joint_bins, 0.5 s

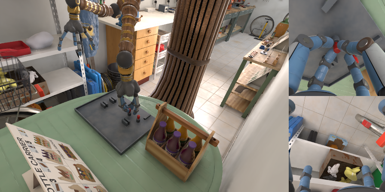R joints 57 46 -73 97 47 -102 39, 695 -332 942, 8 6 -100, 98 -21 7, 195, tips 0 -110 179, 109 0 179, 0 109 179, -109 0 179. L joints -46 79 128 89 -86 -46 -36, 634 222 779, -2 17 -99, -99 -16 0, 10, tips 0 15 178, 23 0 178, 0 -15 178, -38 0 186. Torso joints 454. Base. Camera 1031 762 1384, -54 -59 -60, -78 62 10

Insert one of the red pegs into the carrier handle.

128 128 128 128 128 128 128 255 128 128 128 128 128 128 128 128 128 128 128 128 125 134 125 136 128 124 125 0 128 128 128 129 128 128 128 128 128 127 128 128 128 128 128 128
